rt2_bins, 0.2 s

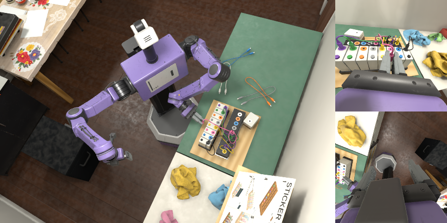R 441 -419 1209, 0 0 -100, -36 -93 0, 94. L 427 60 976, 89 29 -35, 31 -95 0, 11. Base. Camera 901 -167 2490, -39 6 -92, 51 84 -17

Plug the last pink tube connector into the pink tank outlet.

0 128 128 128 128 128 128 0 135 130 125 129 126 128 254 128 128 128
